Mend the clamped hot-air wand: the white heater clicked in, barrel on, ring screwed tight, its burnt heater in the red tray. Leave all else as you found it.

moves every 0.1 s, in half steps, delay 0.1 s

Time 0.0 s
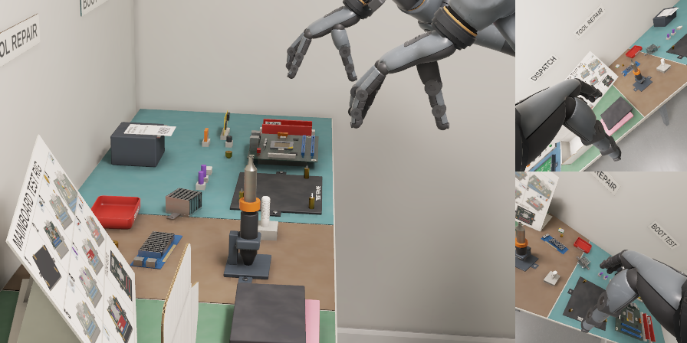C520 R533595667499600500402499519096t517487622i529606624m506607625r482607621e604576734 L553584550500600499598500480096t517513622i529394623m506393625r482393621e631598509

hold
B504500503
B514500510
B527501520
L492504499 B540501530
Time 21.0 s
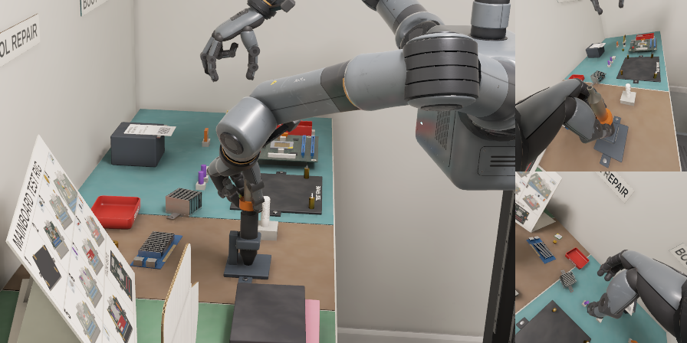C520 R488601687500600500401500486057t517510624i527583625m506584624r487540567e573566755 L500639607531593522558500419029t517477624i525431624m506431625r486458556e559561522

Lt500501500i500499500m500499500
L498500499500506500500i500499500m500499500
L498502499498512499500t499501500i500498500m500498500
L497502501497520501500t499501500i500498500m500497500
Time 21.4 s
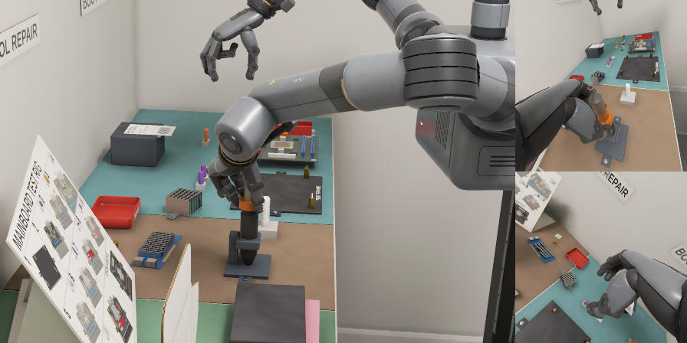C520 R488602687500600500401500486057t517510624i527583625m506584624r487540567e573566755 L500639607531593522557500418033t517479624i526430624m506430625r486458556e558561522

L499500504499536502500t499505500i501494500m500494500r500501502
L500500504500556500500t500506499i501493500m500494500r500501505
L502502507498580499500t500504500i500496501r500502506e433536547
L501502509498602499500t500501500i500499500m500498500r500501506
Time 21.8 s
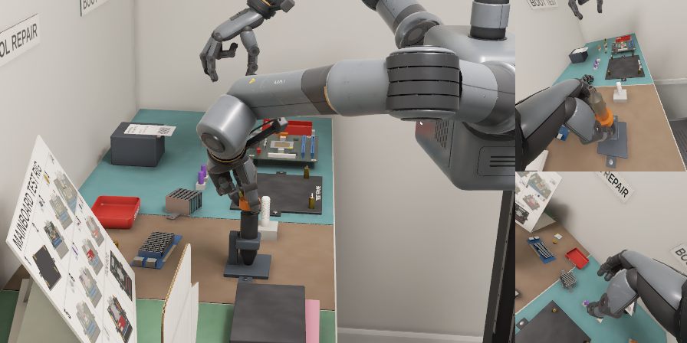C520 R488602687500600500401500486057t517510624i527583625m506584624r487540567e573566755 L500639607535593512533500405042t516483624i526424624m506425625r487459559e552566525

L503500510501612498500r500501505e417536590
L505500508501612498500r500500504e426528598
L508498507498614499500e441520599
L509498505497614501500e453514596
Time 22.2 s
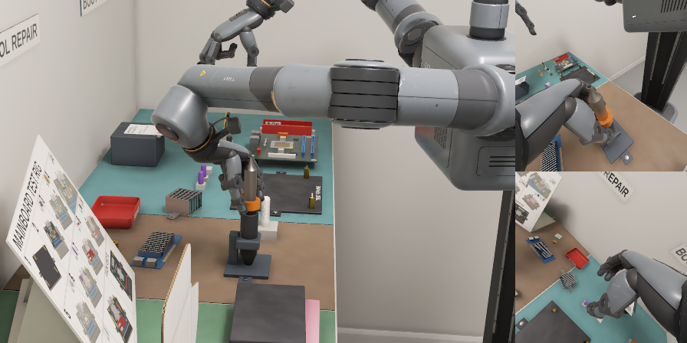C520 R488602687500600500401500486057t517510624i527583625m506584624r487540567e573566755 L500640608533593484455501411045t517484624i526423624m506423625r487460565e535574542

L509498505497614501500e468506584
L507498503497614501500e477496572
L506498500499614502500e489452569
L506496500499614504500e503410570
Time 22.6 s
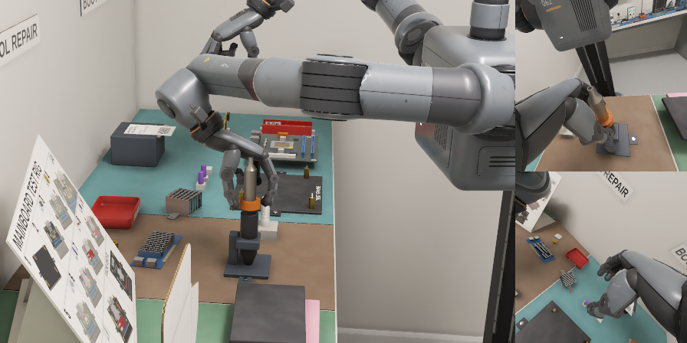C520 R488602687500600500401500486057t517510624i527583625m506584624r487540567e572566755 L500639608509593464403500476045t517484624i526423624m506423625r487460566e528575560

L507496498497614503500e517398562
L507498494497614501500e521420534
L505498491500612500500e520446497
L504498491500612500500e521460472
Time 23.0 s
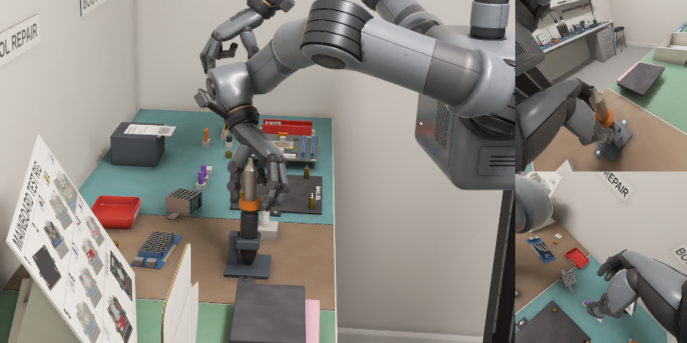C520 R488602688500600500401500486057t517510624i527583625m506584624r487540567e572566755 L501639608478593470419500558045t517484624i526423624m506423625r487460566e530557571

L502498490500612500500e525464456
L501498492500608500500e529468440
L501498496500592500500e528474442
L503500499500570500500
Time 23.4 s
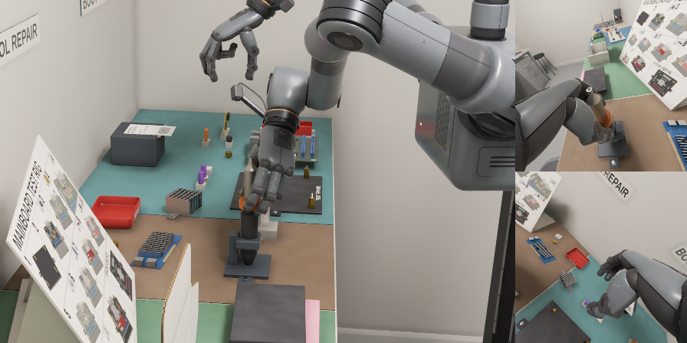C520 R488602687500600500401500486057t517510624i527583625m506584624r487540567e572566755 L500639607463593496489500599045t517484624i526423624m506423625r487460566e536549562

L500500500499538502500
L500500500499512502500
hold
hold
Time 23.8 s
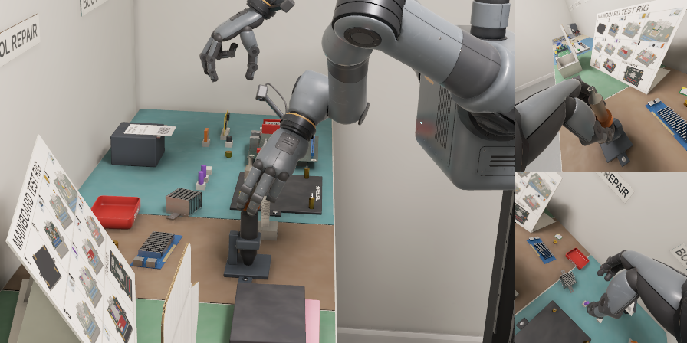C520 R488602687500600500401500486057t517510624i527583625m506584624r487540567e573566755 L501639607463593508522500597045t517484624i526423624m506423625r487460566e539546555

Lt500497500i500502500m500503500
L499500497t500495500i500504500m500505500
Lt500495500i500504500m500505500
Lt500495500i500504500m500505500
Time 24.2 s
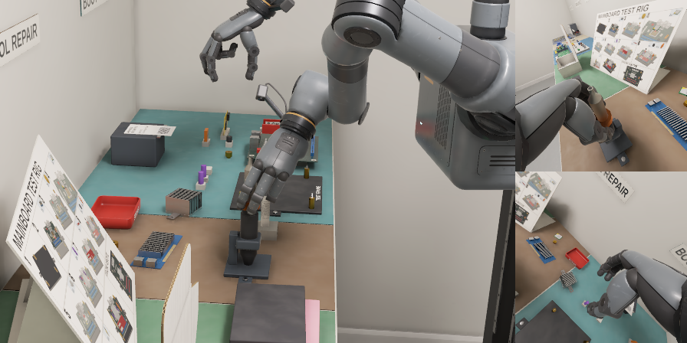C520 R488602687500600500401500486057t517510624i527583625m506584624r487540567e573566755 L501639607463593508522500598040t517482624i526425624m506425625r487460566e539547555

Lt500496500i500504501m500505500
L500500500500498500500t500496500m500505500
Lt500501500i500505500m500501500
L500500500500498500500i499507500
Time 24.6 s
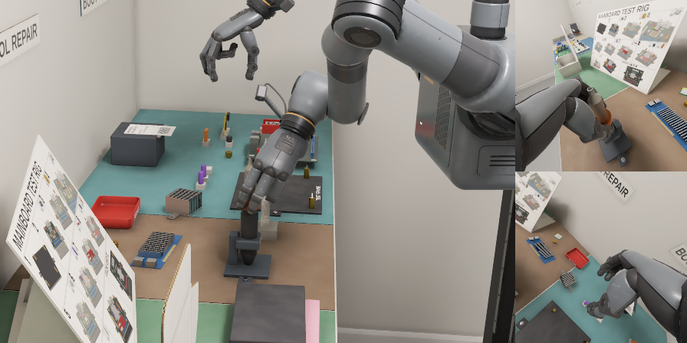C520 R488602687500600500401500486057t517510624i527583625m506584624r487540567e573566755 L501639607463593508521500598032t516478624i526429625m506430625r487460566e539547556

L501500503500496500500t501494499i500504499m500504499
L501500503501490498500t502484497i500506499m500508498r500500498
L501500503501478498500t502477494i499510497m500511496r500500497
L501500503500462500500t502475493i499513496m500512495
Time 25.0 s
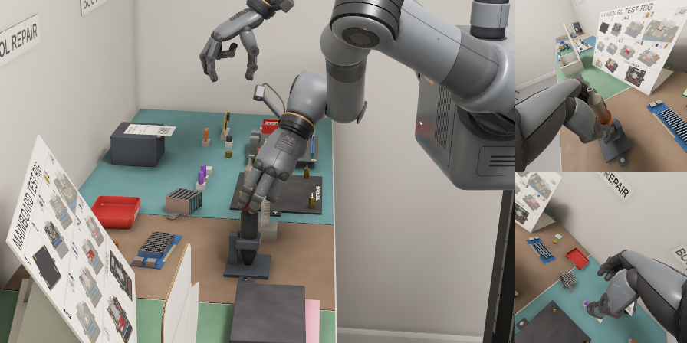C520 R488602687500600500401500486057t517510624i527583625m506584624r487540567e573566755 L501639607463593507517500598030t517478624i526431625m506431625r487460566e539547556

L500500504500442500500t502482496i499509498m500509497r500500497
L500500506500424500500t502483496m500508497r500500497e477520549
L500500506500408500500t502482495m500509497
L500500506500398500500t502479495i499510497m500510497r500500497e479530543
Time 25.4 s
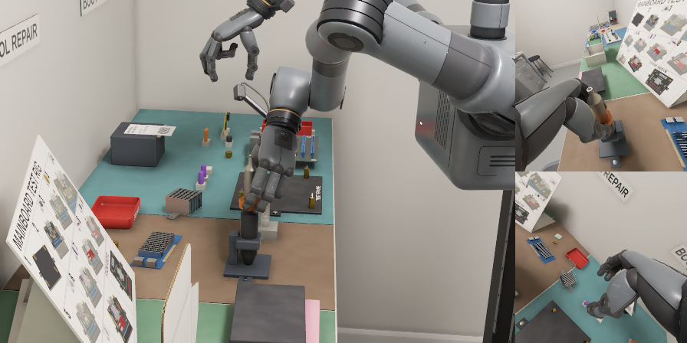C520 R488602687500600500401500486057t517510624i527583625m506584624r487540567e573566755 L501639607464593491476500597029t516477624i525432625m506431625r487460562e534550565

L498500506500396500500t502477493i499512496m500511496
L496500505500394500500t503476493m500512496r500499497e485530522
L496500505502394501500
L497500503502394501500r500499498e490526492
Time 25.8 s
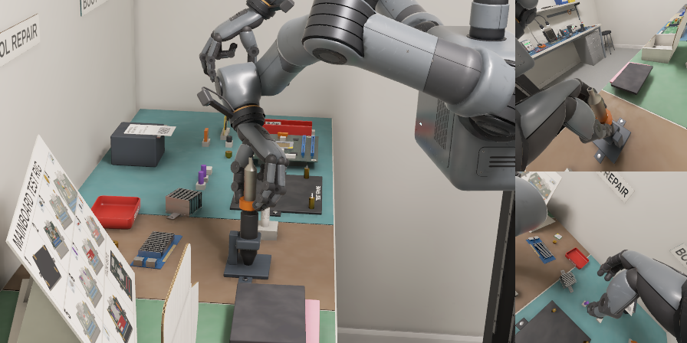C520 R488602687500600500401500486057t517510624i527583625m506584624r487540567e572567755 L500639607481593468414500551028t516476623i525431625m506432625r487459559e530557572

L496500500500396500500
L494500500500396500500e500514466
L494500500502394501500t502476493m500511496r500499499
L494502498502394501500e513530409
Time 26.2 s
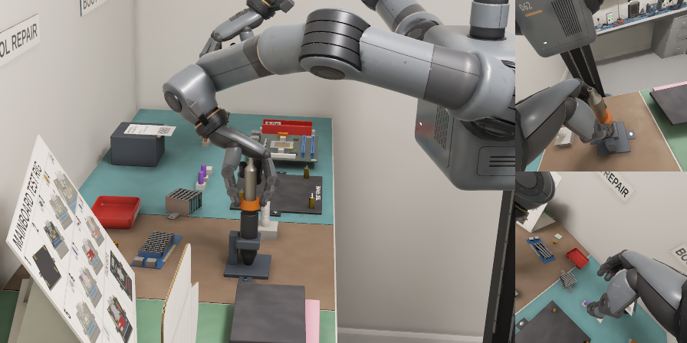C520 R488602687500600500401500486057t517510624i527583625m506584624r487540567e573566755 L500639608510593463403500474028t517477624i525432625m506432624r487459557e529562568

L495502496500394500500e527550380
L496502494500394500500e541550374
L496502494502394501500
L497500492502396501500
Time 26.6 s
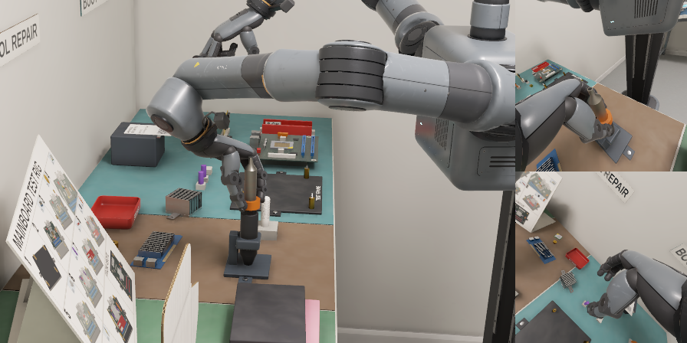C520 R488602687500600500401500486057t517510624i527583625m506584624r487540567e573566755 L500639608533593481452499412028t517477624i525432624m506432624r486458556e535570545

L497500490500396500500e579466417
L497500490499398502500e581454432
L498500493499412502500e574454451
L500500494501432503500
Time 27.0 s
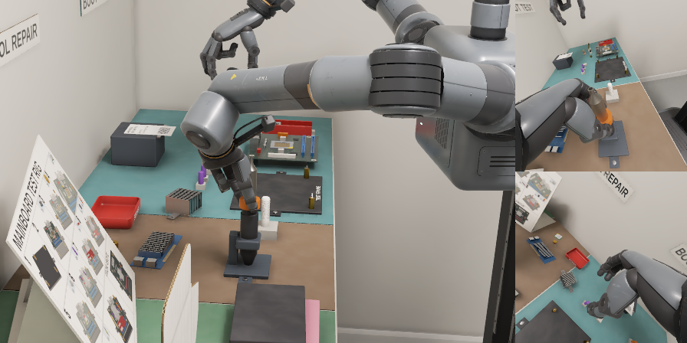C520 R488602687500600500401500486057t517510624i527583625m506584624r487540567e573566755 L500639608537593510529499404028t517477624i525431625m506432624r486458556e551564527

L498500495501462503500
hold
hold
Lt500476493
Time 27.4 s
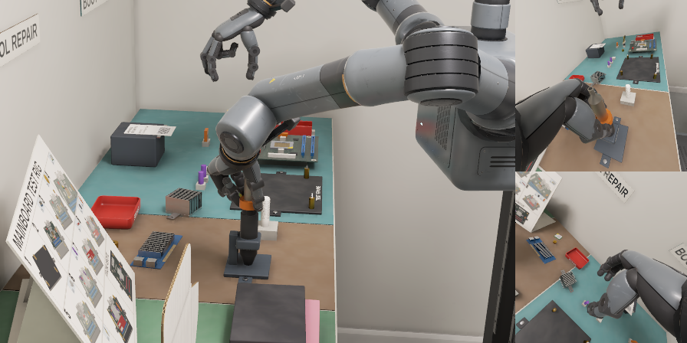C520 R488601687500600500401500486057t517510624i527583625m506584624r487540567e573567755 L500639607531592522558500419028t517477624i525431625m506432624r486458556e559559522

Lt500482495i499509498m500508497
Lt500494499i500503499m500503499
L496500499t500501500i500499500m500499500
L498500499497504501500t500501500i500499500m500499500
L498500499497506501500t500501500i500498500m500498500
L498500499499512502500t500502500i500498500m500498500
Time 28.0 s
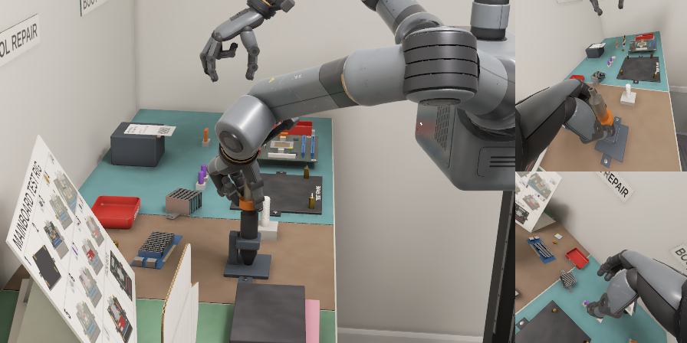C520 R488602687500600500401500486057t517510624i527583625m506584624r487540567e572567755 L500639607531593521557500418033t517479624i526429625m506431625r486458556e558559523

L500500500500520500500t500505500i501495500m500494500r500501502
L501502503500536500500t500506500i501494500m500493500r500501505
L500502504500556500500t500504500r500501505e454528525
L500502506498582499500t499501500r500501506
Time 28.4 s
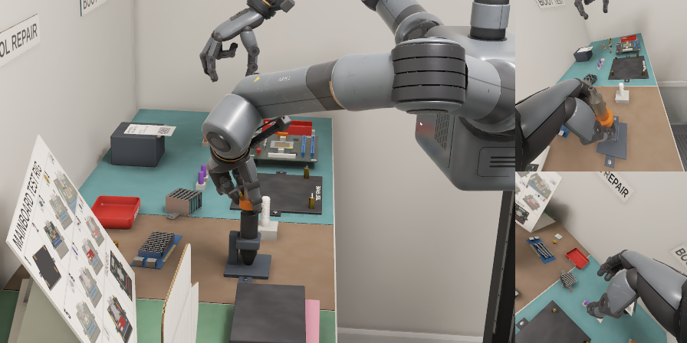C520 R488601687500600500401500486057t517510624i527583625m506584624r487540567e572567755 L500639607534593515539500408043t517484624i526424625m506424625r487459560e555562524

L501500509498602499500r500501505e418542569
L503502510498610499500r500501504e417536588
L505500510500612500500r500500503e427528596
L508500507500614500500e439522599
